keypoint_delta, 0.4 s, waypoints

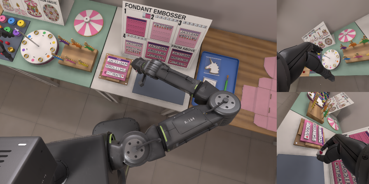R -18 819 282, 1 100 0, -72 1 69, 8, tips 13 25 104, 13 52 106, 5 38 53, -8 36 47, -18 34 43. L -499 559 291, 0 100 0, 17 0 -99, 81, tips 13 10 103, 18 -89 104, 3 -90 105, -11 -90 102, -24 -88 86. Base. Camera 909, -1 98 20, 100 1 0

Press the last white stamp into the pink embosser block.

R425501504487500502512500501t501513496i502486496m500500500r500500500l501499501 L500500500 B500500500
